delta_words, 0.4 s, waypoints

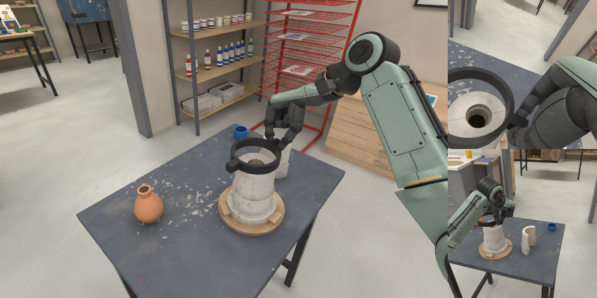R 134 334 497, -17 98 -13, -62 0 79, 4, tips 20 39 148, 21 70 150, 8 54 76, -14 52 67. Base. Camera 1364, 0 59 81, 100 -1 0

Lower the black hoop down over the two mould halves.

R right 9 down 2 away 9 tipaway 0 close 4t503518495i503482494m500499501r500499500 B500500500
